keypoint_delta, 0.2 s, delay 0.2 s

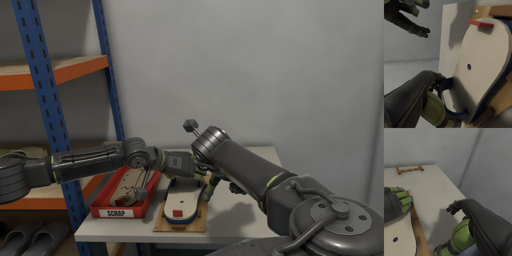R 48 399 628, -27 92 29, 83 6 56, 85, tips 15 -3 124, 23 96 125, 6 97 125, -10 40 66, -21 39 60. L -54 443 787, 7 69 72, -99 -2 12, 83, tips 13 1 124, 21 -98 125, 4 -96 125, -12 -90 121, -27 -92 108. Base. Camera 1299, -3 33 94, 100 8 0

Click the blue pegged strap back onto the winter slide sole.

R500500500496500498504501503t500500500i500501500m500500500r500500500l500500500 L499505500496499501505500499t500503500i500496500m500496500r500497500l500497499 B500500500
